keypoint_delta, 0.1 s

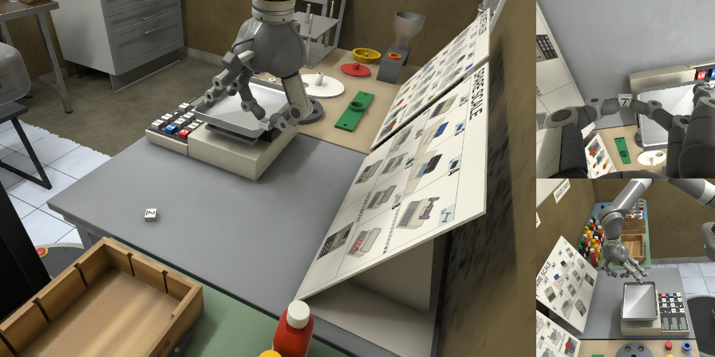R 20 319 557, 2 100 6, -78 -3 63, 14, tips 0 -21 158, 30 113 166, 0 17 160, -30 113 166. Camera 470, 4 63 78, 100 -7 0

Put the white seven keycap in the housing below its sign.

R467499544491500508523500498t500502499i500500500m500497499r500500500
